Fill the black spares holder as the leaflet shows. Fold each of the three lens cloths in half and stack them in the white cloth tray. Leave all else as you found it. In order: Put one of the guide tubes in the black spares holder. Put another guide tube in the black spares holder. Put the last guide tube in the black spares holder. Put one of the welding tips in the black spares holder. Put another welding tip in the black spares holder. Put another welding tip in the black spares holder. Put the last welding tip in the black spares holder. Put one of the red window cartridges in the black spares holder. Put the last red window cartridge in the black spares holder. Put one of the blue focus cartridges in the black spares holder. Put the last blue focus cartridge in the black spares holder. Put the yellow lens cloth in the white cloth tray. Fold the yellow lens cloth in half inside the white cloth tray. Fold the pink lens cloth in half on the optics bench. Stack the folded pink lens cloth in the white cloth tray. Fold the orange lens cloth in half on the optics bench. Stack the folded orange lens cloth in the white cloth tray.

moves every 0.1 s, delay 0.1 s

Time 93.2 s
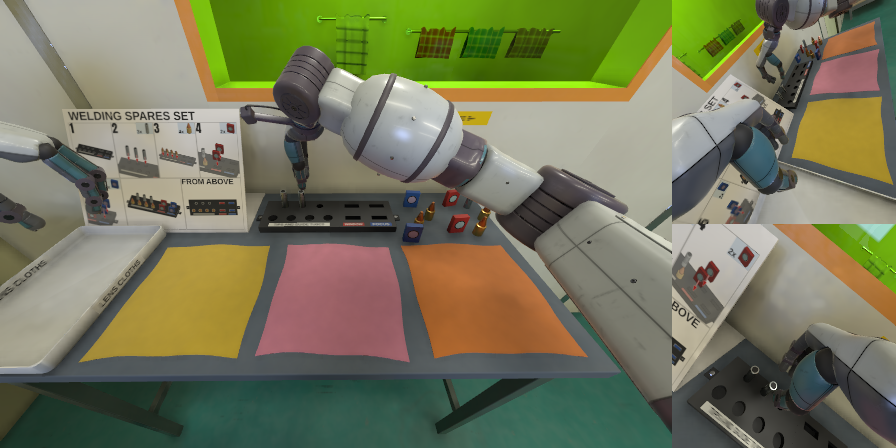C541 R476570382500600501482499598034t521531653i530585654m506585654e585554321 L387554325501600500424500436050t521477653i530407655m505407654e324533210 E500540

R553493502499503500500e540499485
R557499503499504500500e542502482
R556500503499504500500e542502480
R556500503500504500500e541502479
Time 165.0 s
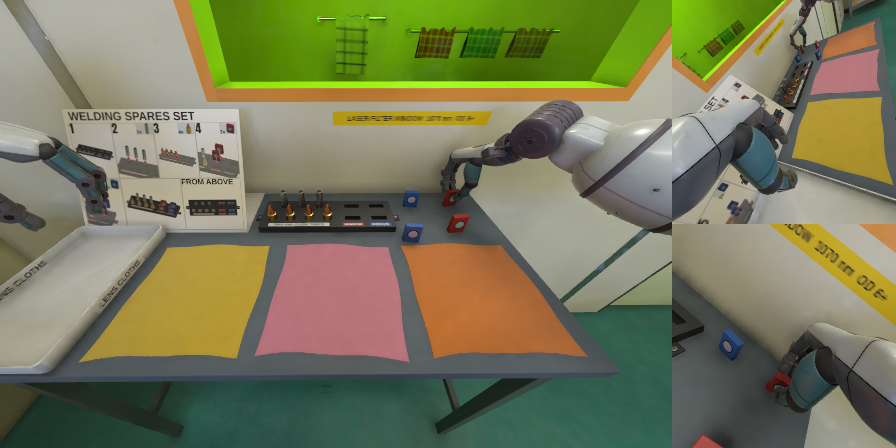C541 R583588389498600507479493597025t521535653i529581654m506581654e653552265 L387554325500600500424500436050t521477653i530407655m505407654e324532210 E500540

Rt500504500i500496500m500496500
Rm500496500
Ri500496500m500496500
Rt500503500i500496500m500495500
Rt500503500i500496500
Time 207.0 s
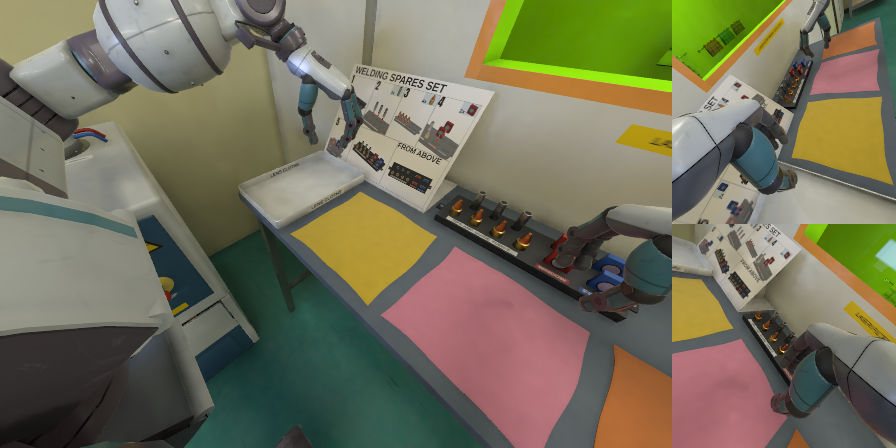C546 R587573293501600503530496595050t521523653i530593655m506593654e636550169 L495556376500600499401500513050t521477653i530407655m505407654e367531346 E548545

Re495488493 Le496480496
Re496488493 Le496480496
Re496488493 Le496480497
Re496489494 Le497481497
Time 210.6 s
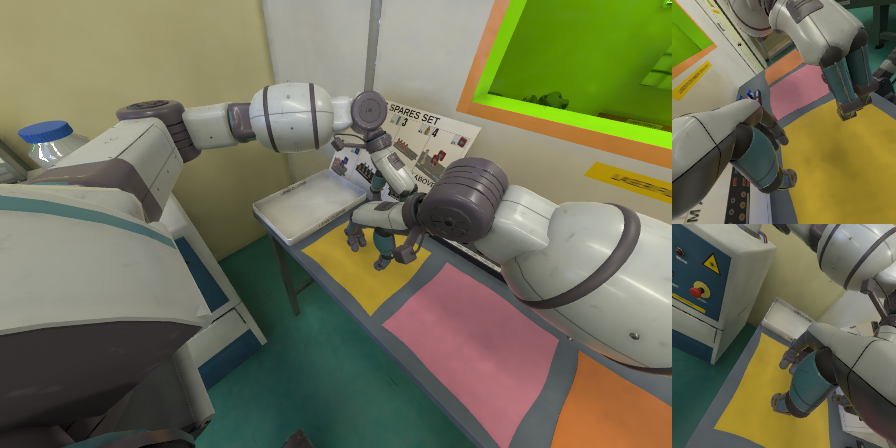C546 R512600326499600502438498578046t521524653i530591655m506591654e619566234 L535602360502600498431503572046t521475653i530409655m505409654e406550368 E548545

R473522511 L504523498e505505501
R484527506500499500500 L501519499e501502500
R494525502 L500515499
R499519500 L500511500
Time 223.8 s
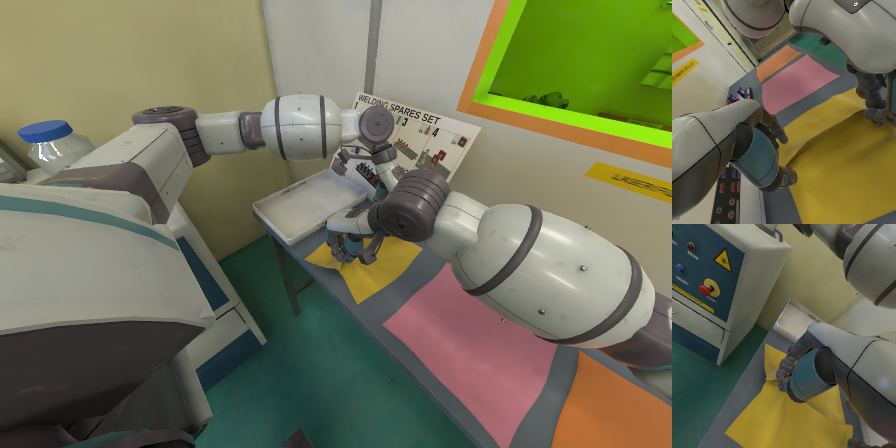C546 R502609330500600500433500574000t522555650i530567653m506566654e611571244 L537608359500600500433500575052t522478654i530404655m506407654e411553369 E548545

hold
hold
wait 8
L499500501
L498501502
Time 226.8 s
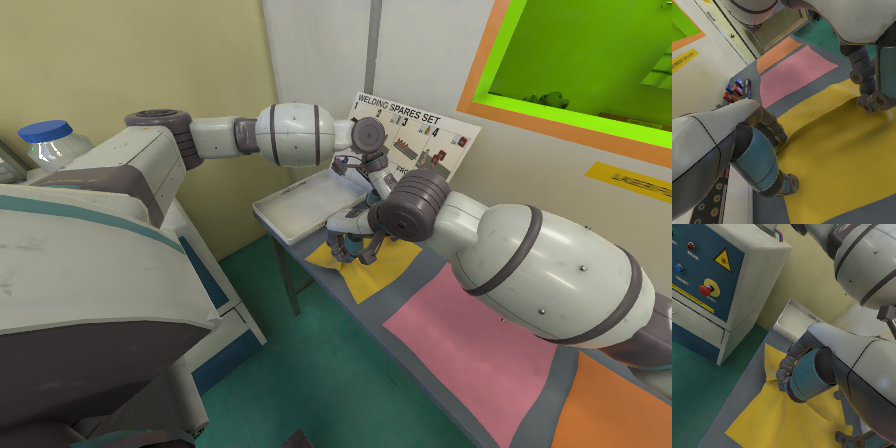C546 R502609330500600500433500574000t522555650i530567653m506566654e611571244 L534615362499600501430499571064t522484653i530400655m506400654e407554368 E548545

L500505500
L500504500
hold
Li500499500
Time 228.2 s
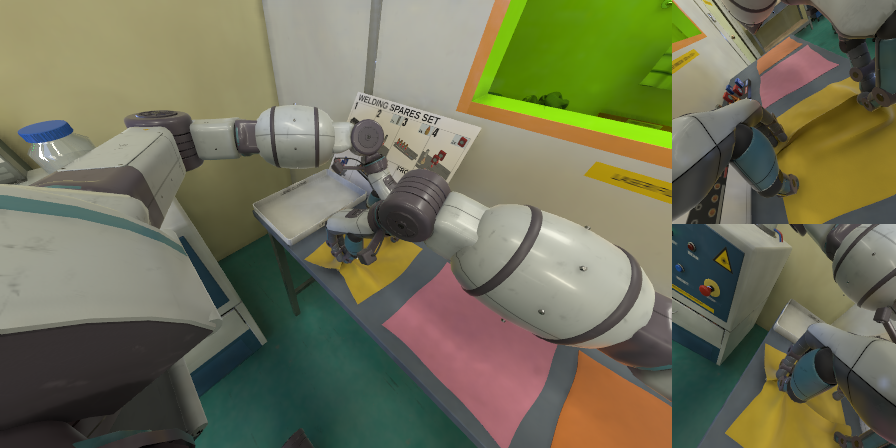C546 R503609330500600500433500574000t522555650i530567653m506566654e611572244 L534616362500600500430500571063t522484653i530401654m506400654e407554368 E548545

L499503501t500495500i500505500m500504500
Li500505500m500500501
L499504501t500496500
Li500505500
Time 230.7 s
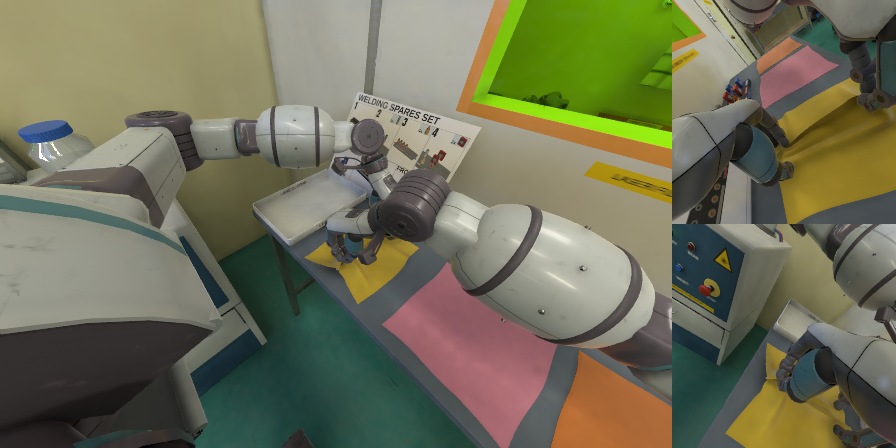C546 R502609330500600500433500574000t522555650i530567653m506566654e611571244 L534616362500600500430500571030t522459652i529415654m506402654e407554368 E548545

Lm500507499
Lt500494498i500506498m500506499
L499502501i500507498
Lt501493498m500504500
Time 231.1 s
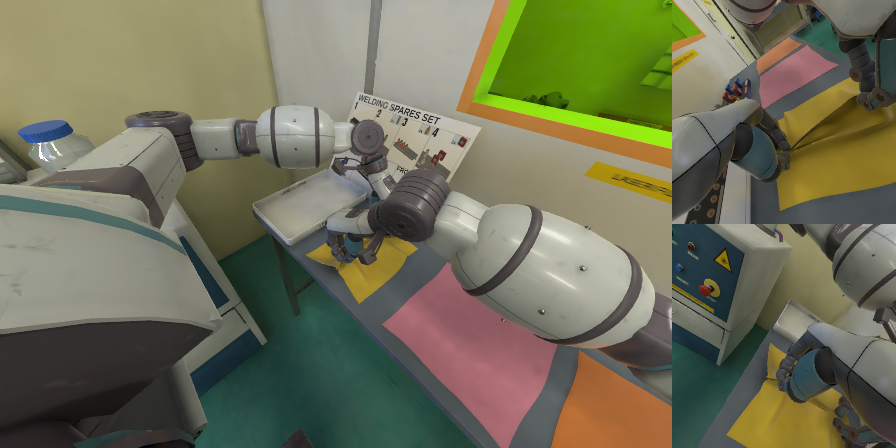C546 R503609330500600500433500574000t522555650i530567653m506566654e611571244 L534616362500600500430500571008t523446648i530425652m506409653e407554368 E548545

Li500508498m500503500
Lt501492498i500509498m500503500
Lm500503500
L500501501t500491497i499510497m500503499
L500500501t500490497i499511497m500503500
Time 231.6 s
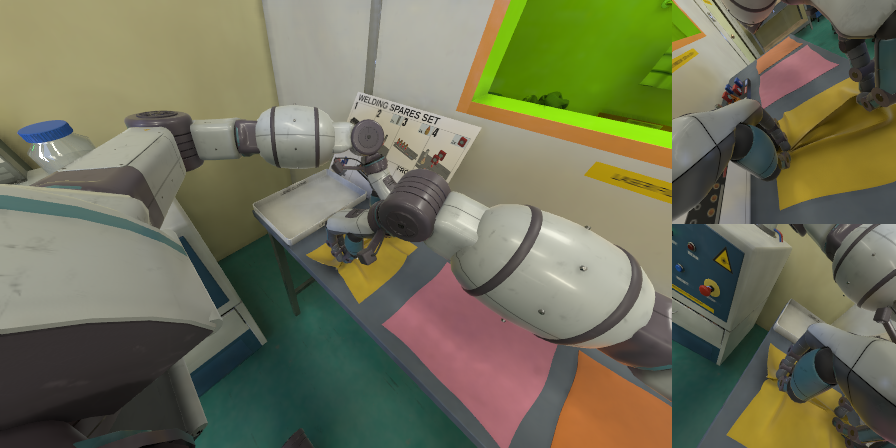C546 R503609330500600500433500574000t522555650i530567653m506566654e611571244 L534616362500600500430500571005t523445649i530425653m506413653e407554368 E548545

L500499501
L500498500t501490496i500512496m500502500
L500497500t501489496i500513496m500503500
L500495501
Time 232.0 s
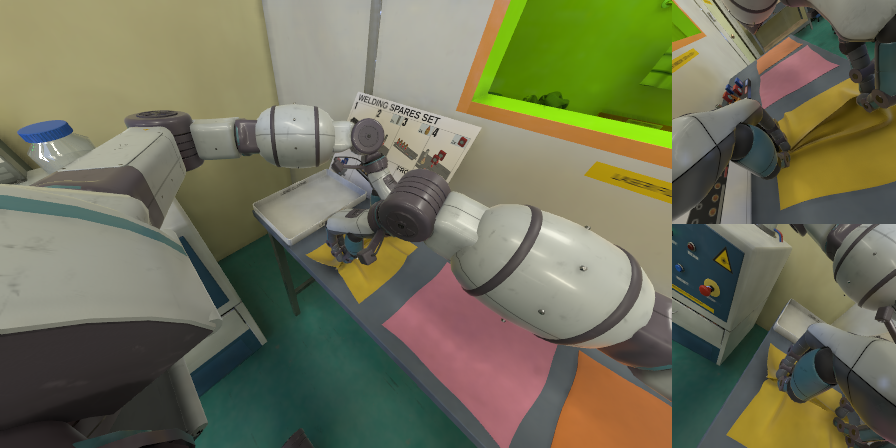C546 R502609330500600500433500574000t522555650i530567653m506566654e611571244 L534615362500600500430500571003t523444649i529425653m506416653e407554368 E548545

L500493501i500513496
L500491500t501489496i500514496m500502500
R500498500 L500489500t501488495
R500496500 L500487500i499514495
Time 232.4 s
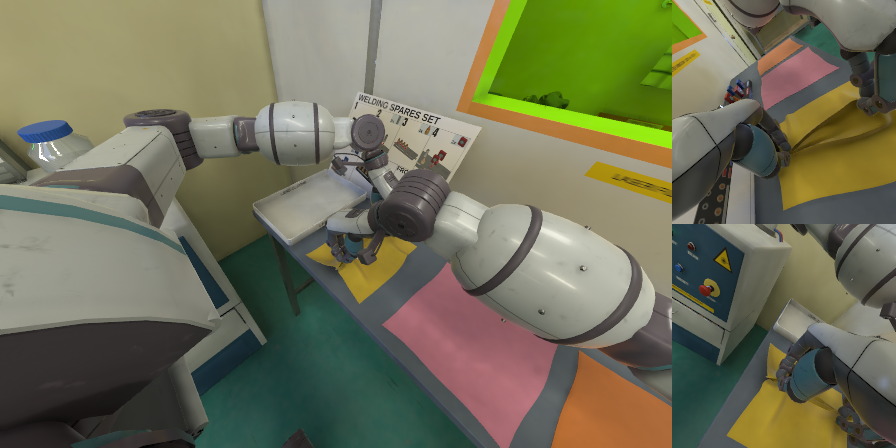C546 R502609330500600500433500574000t522555650i530567653m506566654e611571244 L534613362500600500430500571001t522444650i530427654m506419653e407553368 E548545

R500493500 L500485500t502487495i499514495m500502499
R500491500 L500485500i499514495
R500487500 L500483500
R500484500 L500482500i499515495
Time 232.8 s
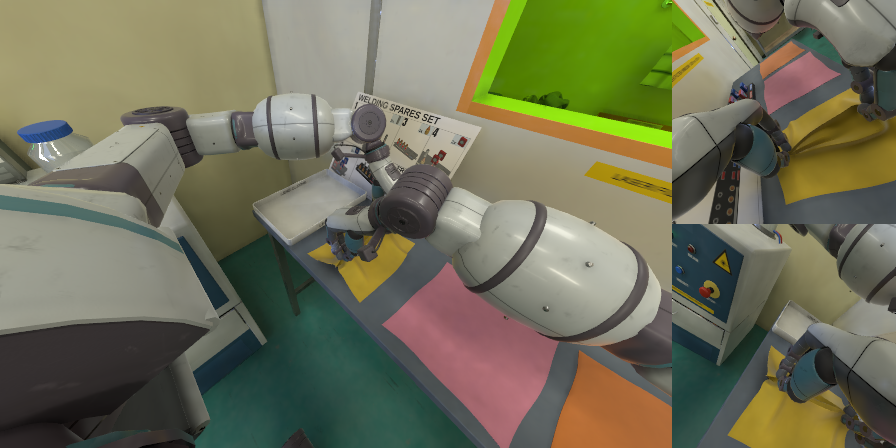C546 R503607330500600500433500574000t522555650i530567653m506566654e611570244 L533607362500600500430500571000t521443650i530427654m506421652e407552368 E548545

R500481500 L501481500t503487495
R500480500 L500481500
R500480500 L500481500m500501500
R500481500 L500480500t503486494i499515494e500492501
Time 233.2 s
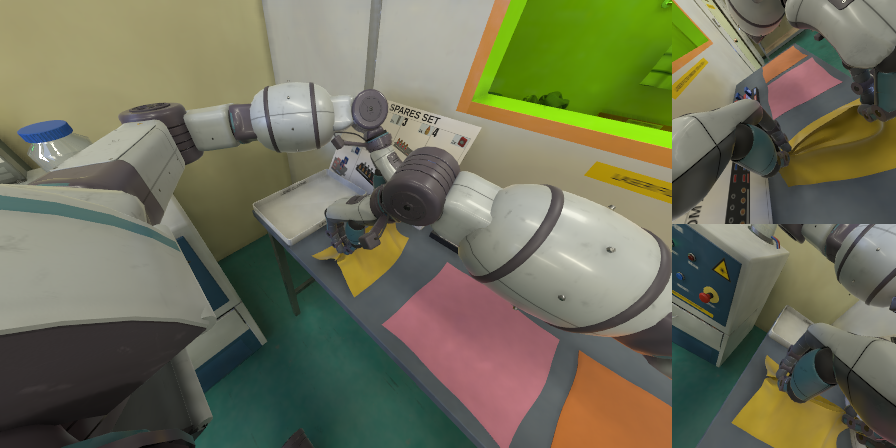C546 R503600330500600500433500574000t522555650i530567653m506566654e612566246 L533600362500600500430500571000t521443650i530427655m506421652e407551368 E548545

R499480500 L500480500i499516494
R499480500 L500480500
R500481500 L501482500
R500483500e501487503 L501483500
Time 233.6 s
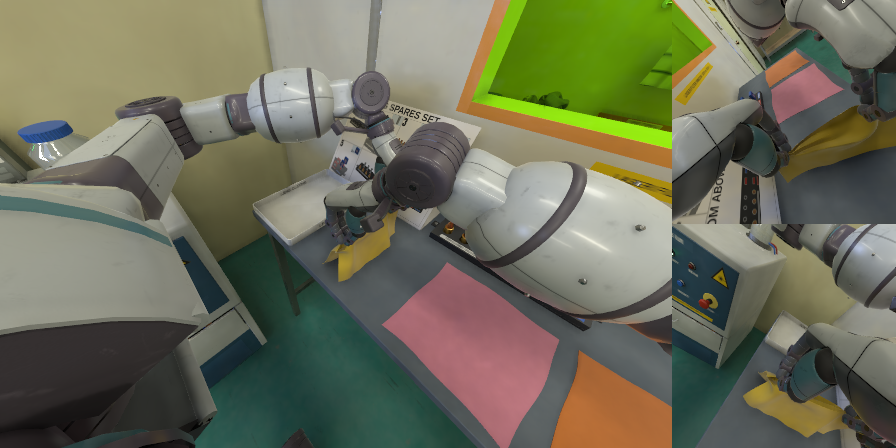C546 R503592331500600500433500574000t522555650i530567653m506566654e612562247 L533592362500600500430500571000t521443650i530428655m506422652e407548369 E548545

R500485500 L500485500
R500487500 L500487500
R500491500 L500491500
R500493500 L500493500
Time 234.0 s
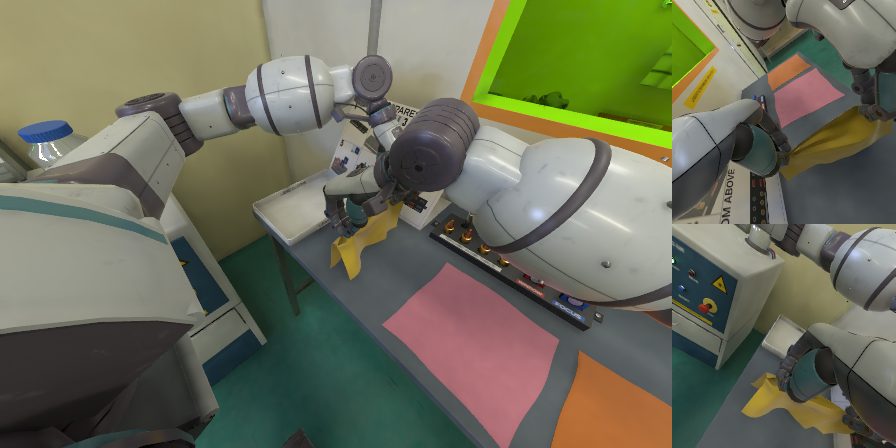C546 R503586330500600500433500574000t522555650i530567653m506566654e612558248 L533585362500600500430500571000t520443650i530428654m506422652e408547369 E548545

R500496500
R500498500
L500500500m500501500
hold
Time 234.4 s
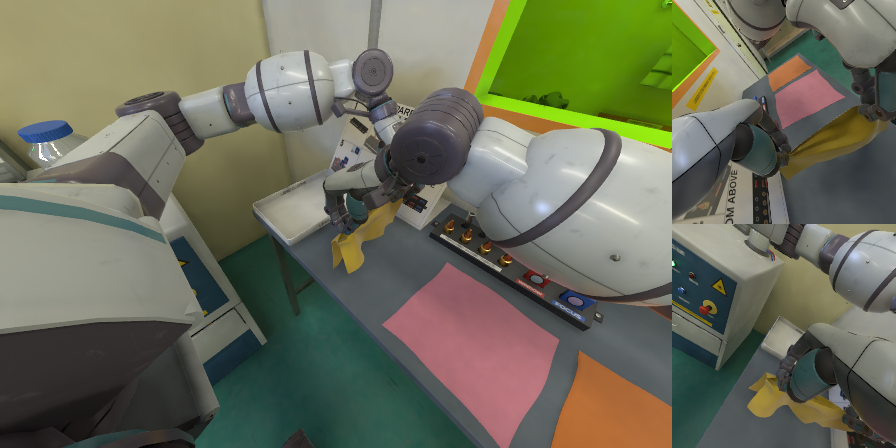C546 R503584330500600500433500574000t522555650i530567653m506566654e612557249 L533584362500600500430499571000t520443650i530428654m506422652e408546369 E548545

hold
hold
hold
hold
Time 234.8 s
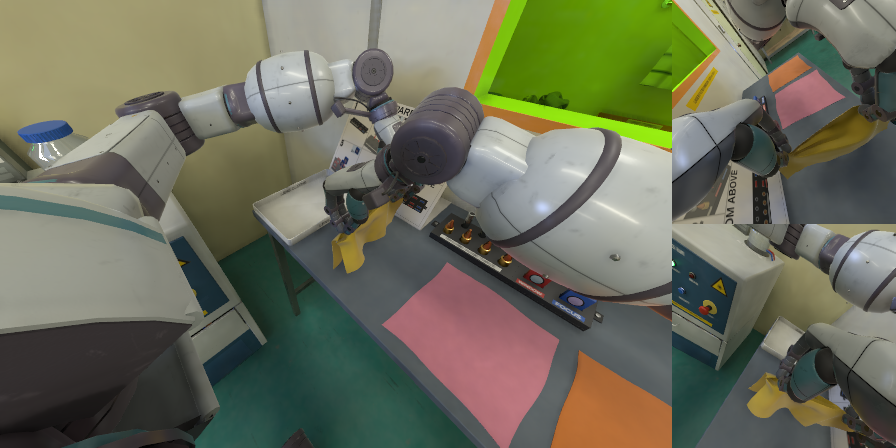C546 R503584331500600500433500574000t522555650i530567653m506566654e612557249 L533583362500600500430500571000t520443650i530429654m506423652e408546369 E548545

hold
hold
hold
hold
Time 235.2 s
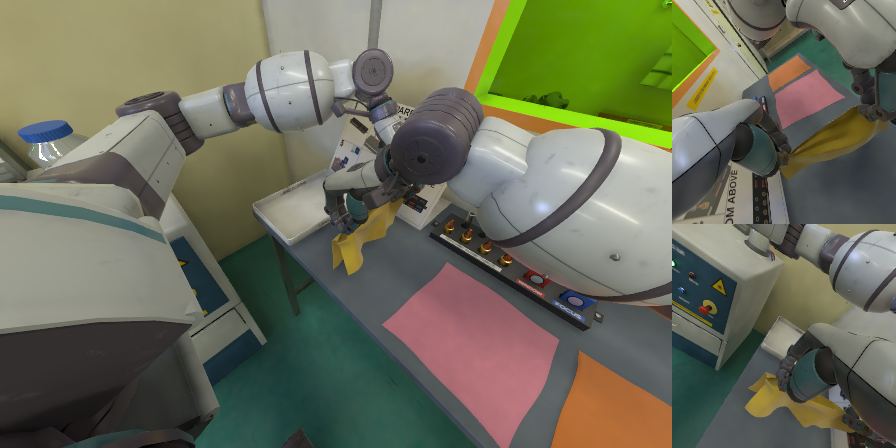C546 R503584331500600500433500574000t522555650i530567653m506566654e612557249 L533583362500600500430500571000t519443650i530429654m506423652e408546369 E548545

hold
Lt504486495
hold
hold
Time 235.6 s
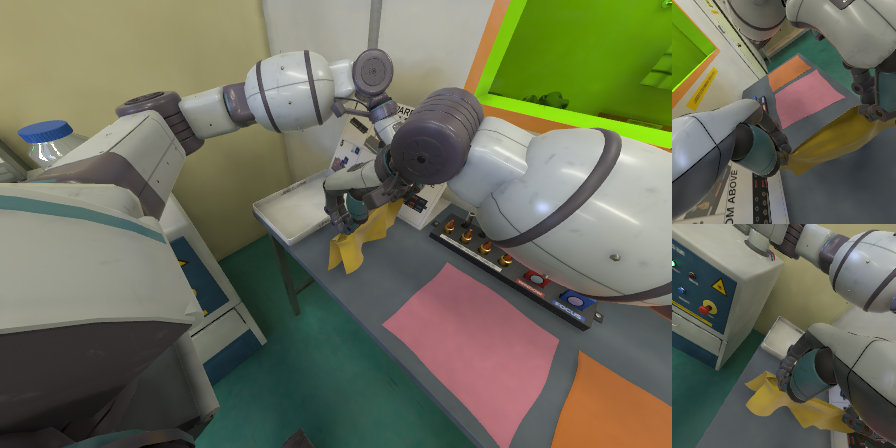C546 R503584331500600500433500574000t522555650i530567653m506566654e612557249 L533583362500600500430500571000t519442650i530429654m506423652e408546369 E548545

Lm500501500
Lt505486494i499515494
hold
hold
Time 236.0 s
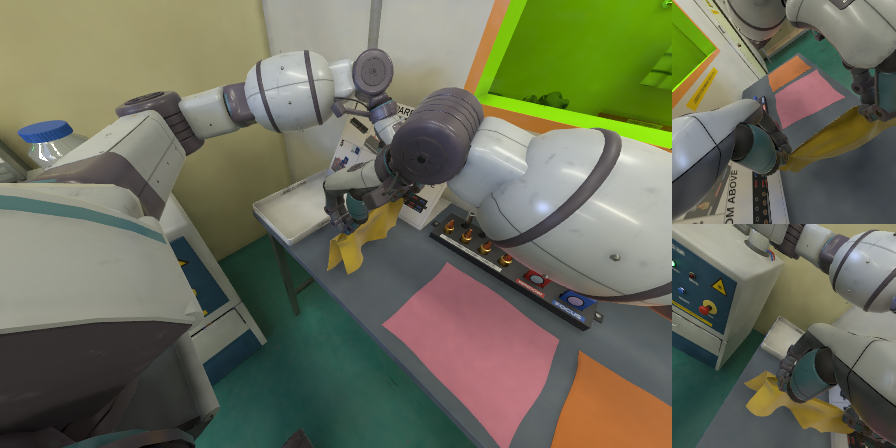C546 R503584331500600500433500574000t522555650i530567653m506566654e612557249 L533583362500600500430500571000t519441650i530430654m506424652e408546369 E548545

hold
hold
hold
hold
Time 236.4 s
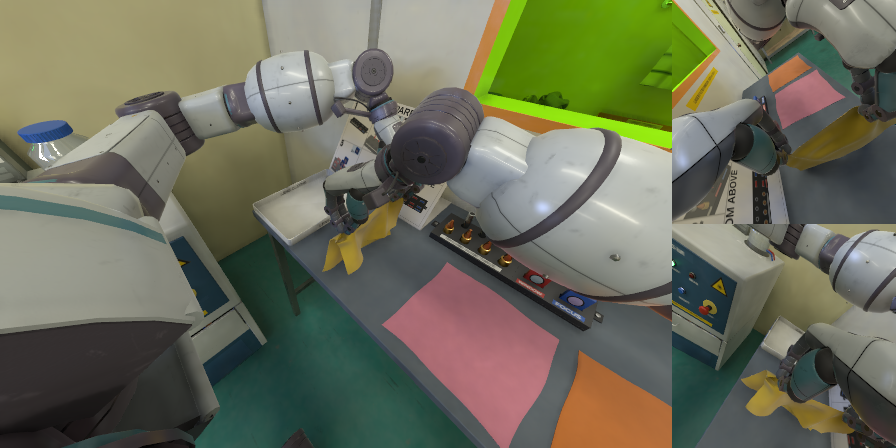C546 R503584331500600500433500574000t522555650i530567653m506566654e612557249 L533583362500600500430500571000t518441650i529430654m506424652e408546369 E548545

hold
hold
hold
hold
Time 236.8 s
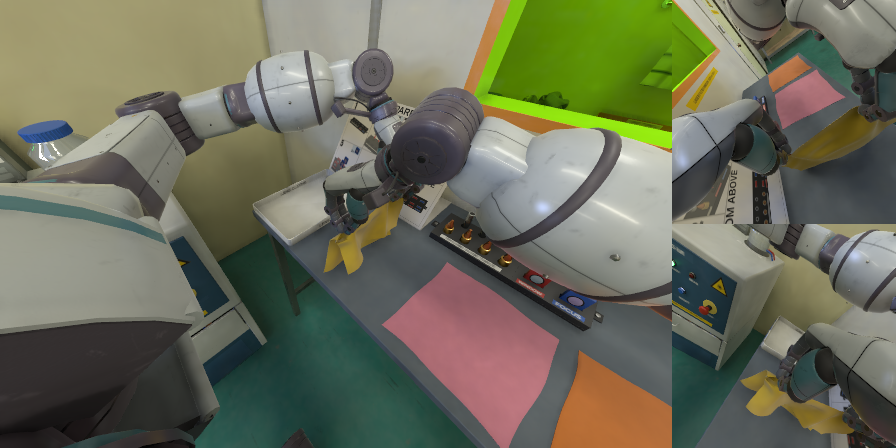C546 R503584331500600500433500574000t522555650i530567653m506566654e612557249 L533583362500600500430500571000t518441650i529430654m506424652e408546369 E548545

hold
Li500514495
hold
Rt502514494
hold
Li499513495m500501500
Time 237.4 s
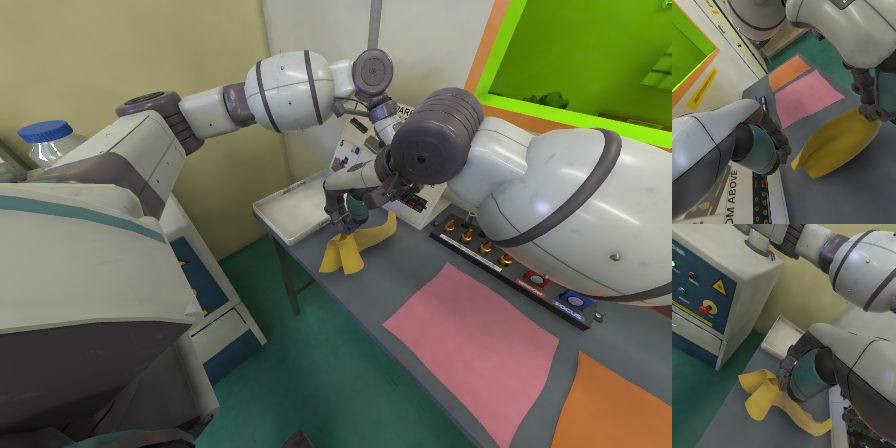C546 R503584330500600500433500574000t522555650i530567653m506566654e612557249 L533583362500600500430500571000t518440649i530432654m506424652e408546369 E548545

Lt503507504i500501501m500498503
Lt503509504i500502501m500500503
Li500504500m500501502
Lm500505500
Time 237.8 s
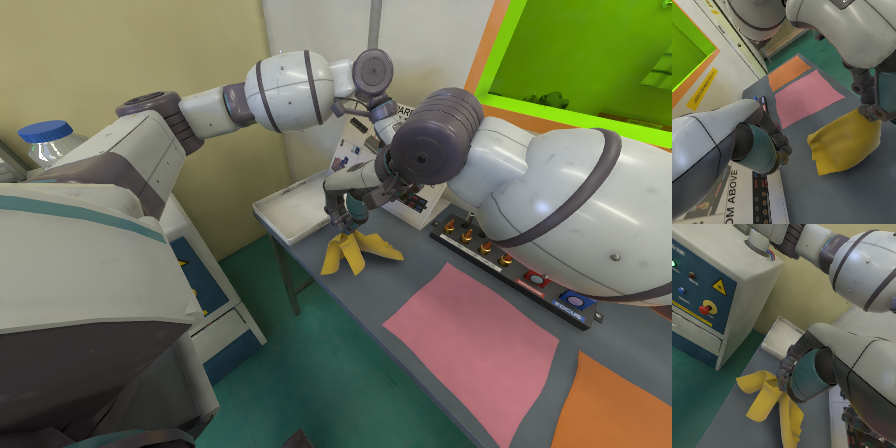C546 R503584330500600500433500574000t522555650i530567653m506566654e612557249 L533583362500600500430500571000t518445652i530432655m506423654e408546369 E548545

Lm500505500
Lt502500500i500502500m500505500
Lm500505500
Lm500505500
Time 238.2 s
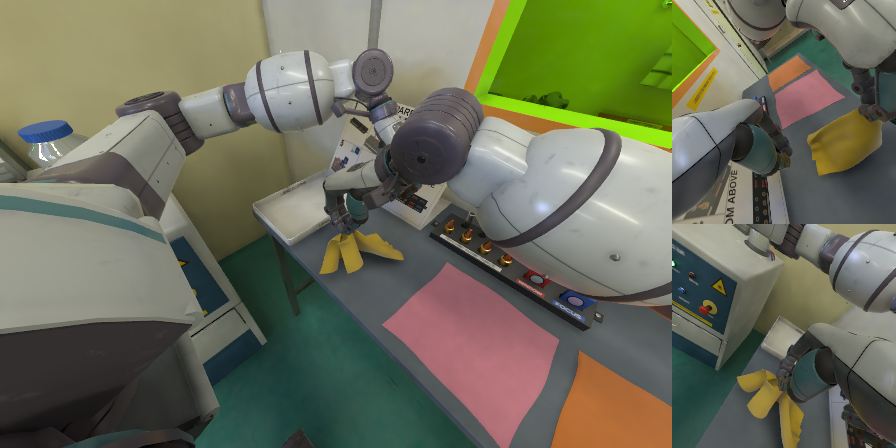C546 R503584330500600500433500574000t522555650i530567653m506566654e612557249 L533583362500600500430500571000t519449653i530434655m506429655e408546369 E548545

Lm500505499
Lt502496499i500503499m500501499
hold
hold
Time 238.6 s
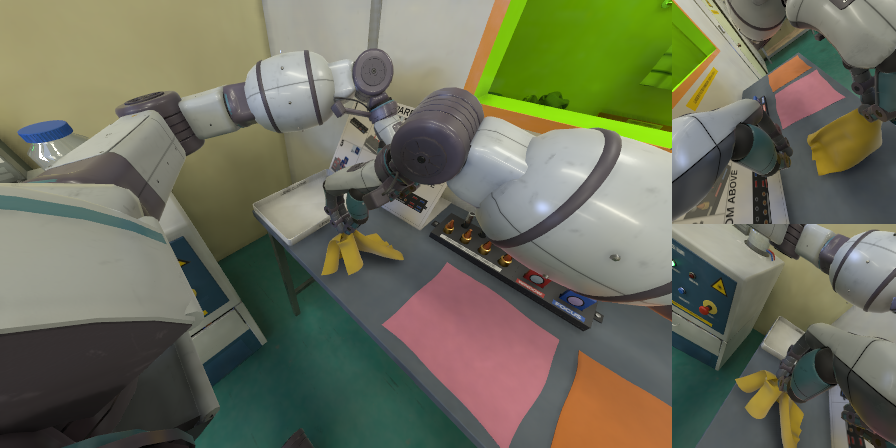C546 R503584330500600500433500574000t522555650i530567653m506566654e612557249 L533583362500600500430500571000t520449653i530435655m506434654e408546369 E548545

hold
hold
hold
hold
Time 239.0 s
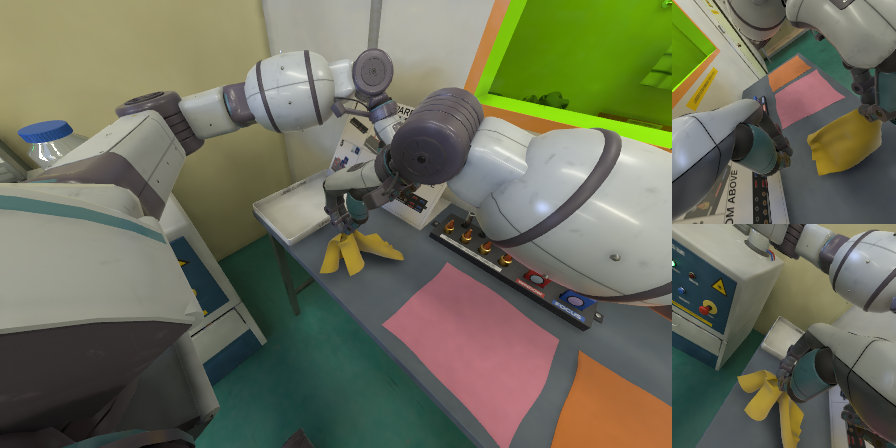C546 R503584330500600500433500574000t522555650i530567653m506566654e612557249 L533583362500600500430500571000t520448653i530435655m506433654e408546369 E548545

hold
hold
hold
hold
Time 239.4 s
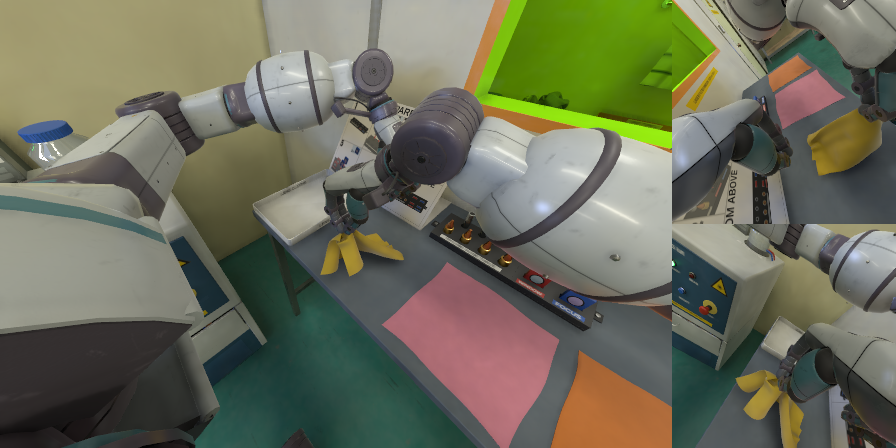C546 R503584330500600500433500574000t522555650i530567653m506566654e612557249 L533583362500600500430500571000t520448653i530435655m506433654e408546369 E548545

hold
hold
hold
Lt502498499
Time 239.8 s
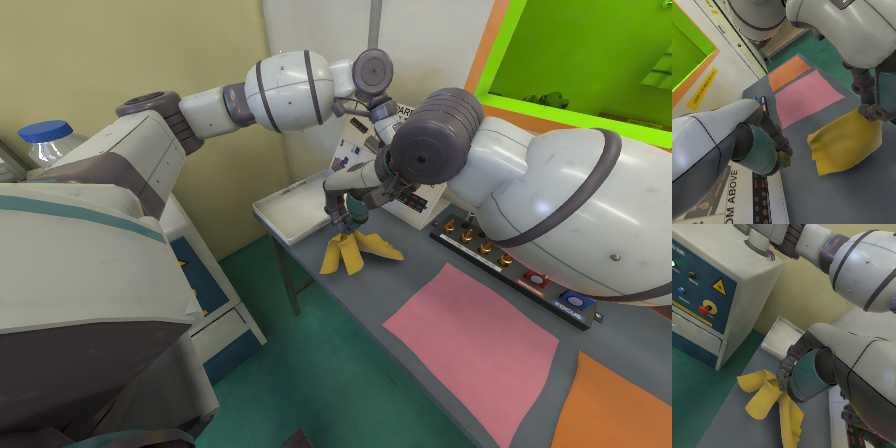C546 R503584330500600500433500574000t522555650i530567653m506566654e612557249 L533583362500600500430500571000t520448653i530435655m506433654e408546369 E548545

Li500502499
hold
hold
L500501499t501504500i500496500m500495501
L501502498499501501500t501519502i501485502m500486501
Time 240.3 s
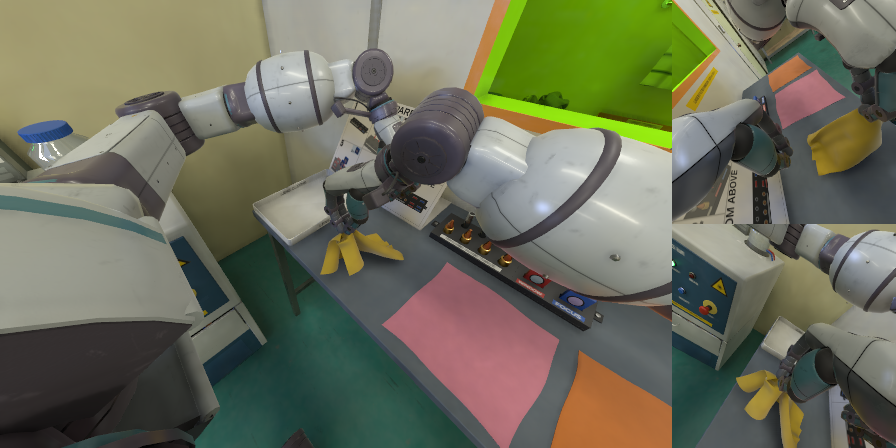C546 R503584330500600500433500574000t522555650i530567653m506566654e612557249 L533583362500600500430500571000t520448652i531435655m506432654e408546369 E548545

L501503496498503502500t502525501i500471500m500481500
L501504495497504503500t501527500i499478500m500478500
L502507493496505504500t500518499i499483499
L502508491495505504500m500490500
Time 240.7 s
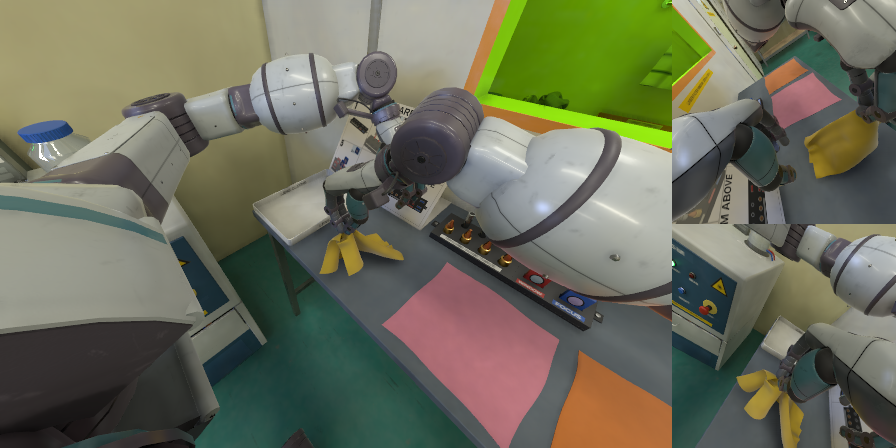C546 R503584330500600500433500574000t522555650i530567653m506566654e612557249 L534585360497600497433500574045t521475653i530409655m506410654e410547370 E548545

L502510489494506505500t500503500i500496499m500496500
L502510489494507505500
L503510488494508506500
L503510489494507506500e520503505
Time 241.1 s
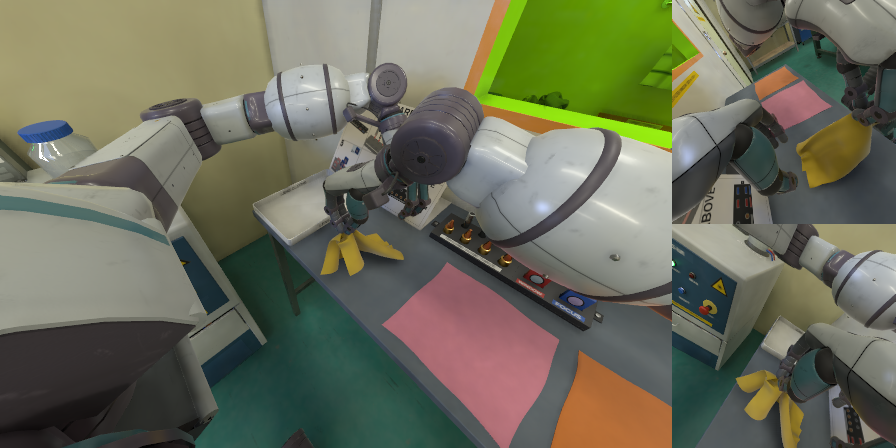C546 R503584330500600500433500574000t522555650i530567653m506566654e612557249 L534589355488599489441502581056t521481653i530404654m506404654e418551372 E548545

L503510488494507506500
L503510489494507506500
L503510488494507506500
L502511489494507506500
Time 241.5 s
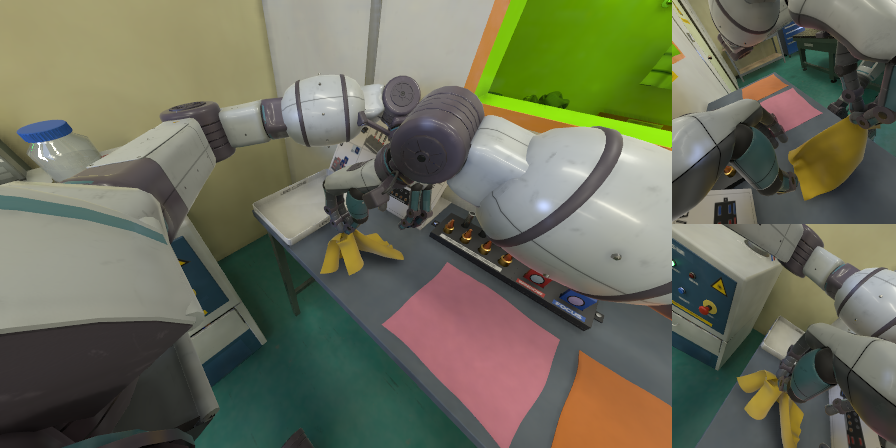C546 R502583330500600500433500574000t522555650i530567653m506566654e612556249 L535592350480597484448504585056t521481653i530404654m506404654e423552373 E548545

L502511488494507505500
L502511488494507505500
L501512489494507506500
L500512490494508506500
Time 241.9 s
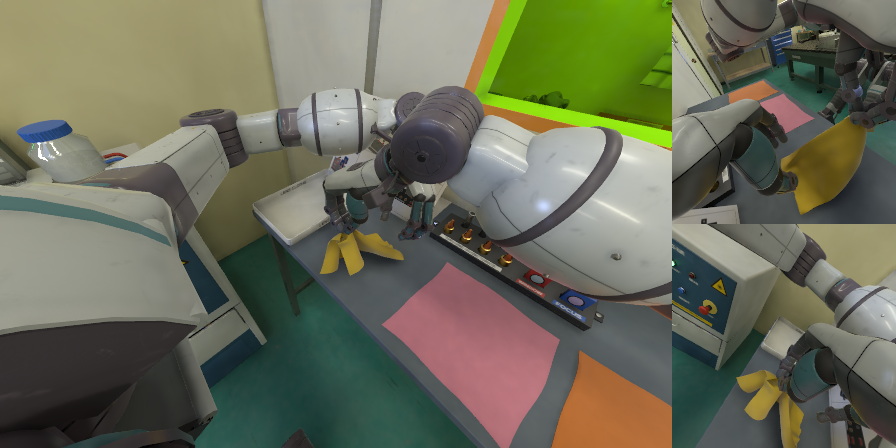C546 R502583330500600500433500574000t522555650i530567653m506566654e612556249 L535596345471593478456508590056t521481653i530404654m506404654e431555374 E548545

L500513491494507506500
L499514492494507505500
L497514493496505504500
L495514494
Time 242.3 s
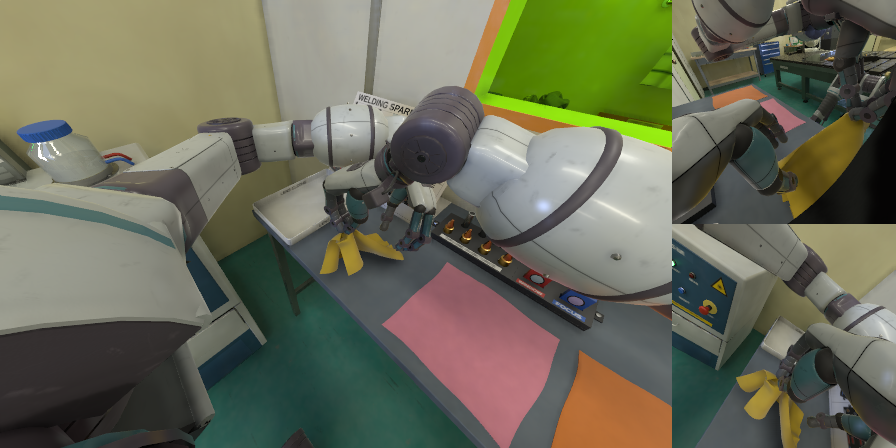C546 R502584330500600500433500574000t522555650i530567653m506566654e612556249 L534602342462589474465512593056t521481653i530404654m506404654e437560374 E548545

L494514495
L494514496
L494513496e494501499
L494513496e494500499
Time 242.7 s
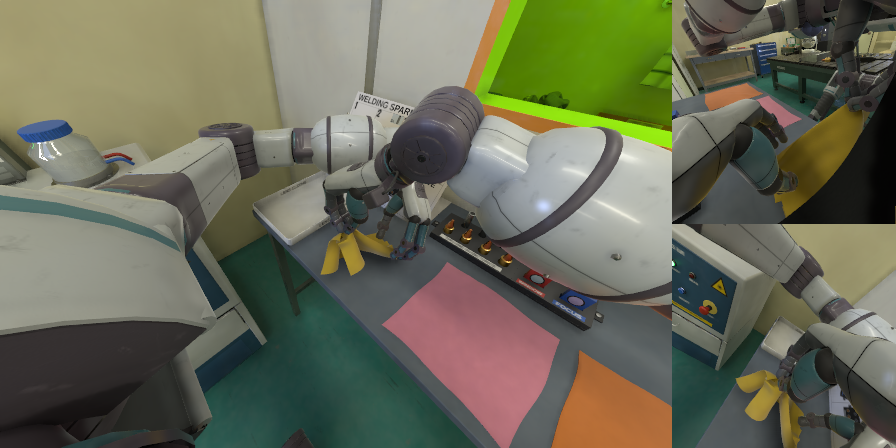C546 R503583330500600500433500574000t522555650i530567653m506566654e612556249 L532607340461588474466512593056t521481653i530404654m506404654e437562373 E548545

L495511497
L495510498
L497507499
L498504499
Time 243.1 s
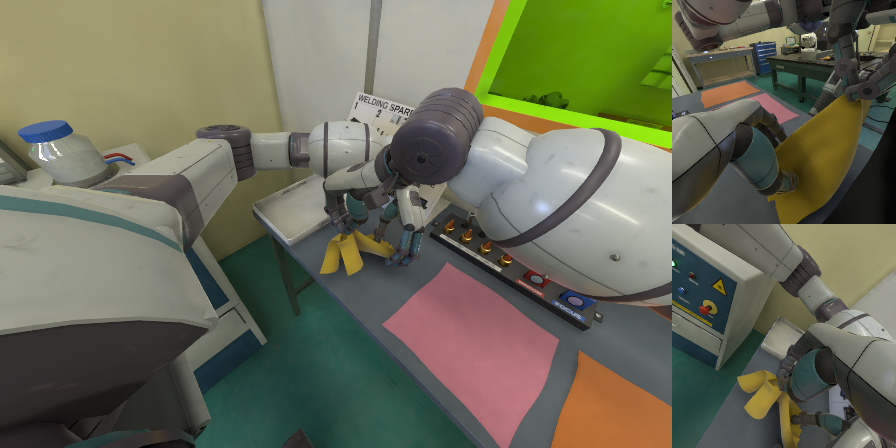C546 R503584330500600500433500574000t522555650i530567653m506566654e612557249 L530612339461588474466512593056t521481653i530404654m506404654e435563373 E548545

L499502499
hold
hold
hold
hold
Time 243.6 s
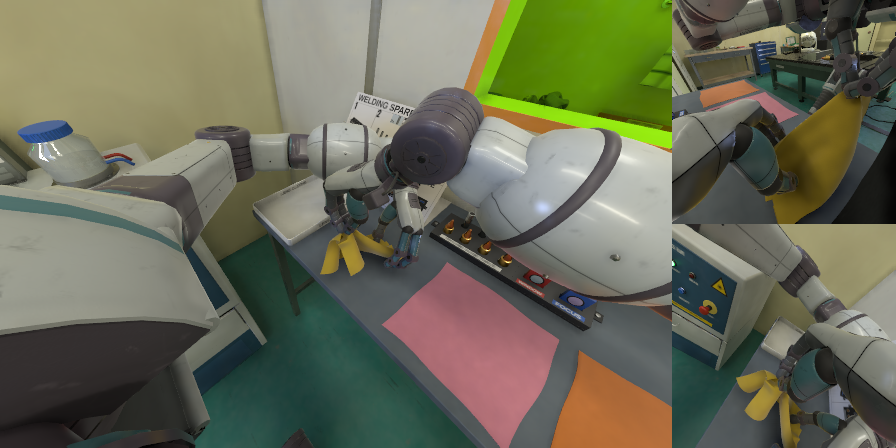C546 R503584330500600500433500574000t522555650i530567653m506566654e612557249 L530613338461588474466512593056t521481653i530404654m506404654e434564373 E548545

Lt500496500i500502500m500503500
Lt500494500i500505500m500505500
Lt500494500m500505500
Lt500495500i500504500m500505500
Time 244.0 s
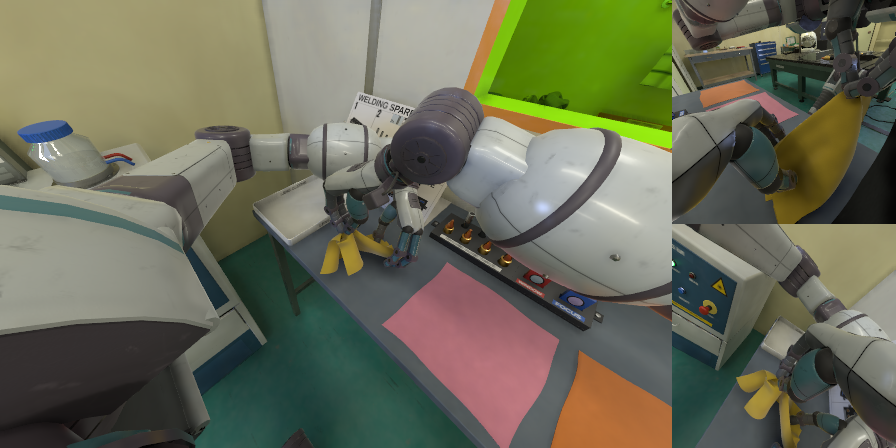C546 R503584330500600500433500574000t522555650i530567653m506566654e612557249 L530613338461588474465512593049t521476653i530407654m506407654e434564373 E548545

Lt500496500i500504500m500505500
Lt500496500i500504500m500505500
Lt500496500i500504500m500505500
Lt500496500i500504500m500505500
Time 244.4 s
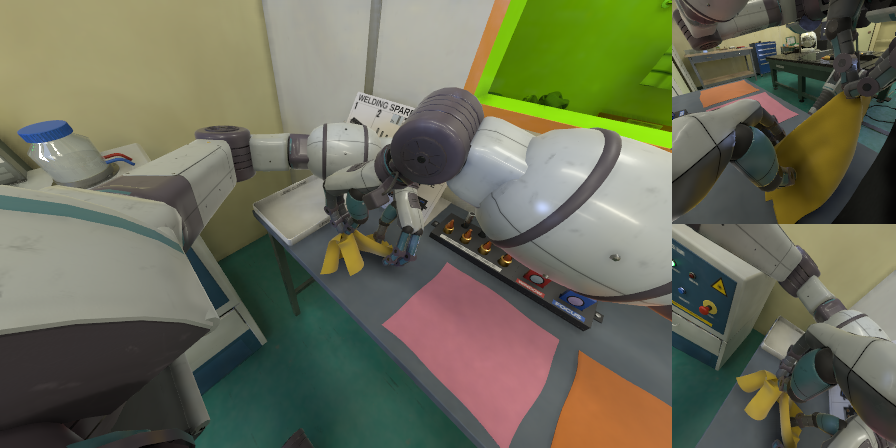C546 R503584330500600500433500574000t522555650i530567653m506566654e612557249 L530613338461588474465512593038t521471653i530412654m506413654e434564373 E548545

Lt500496500i500504500m500505500
Lt500496500i500504500m500505500
Lt500496500i500504500m500505500
Lt500496500i500504500m500505500
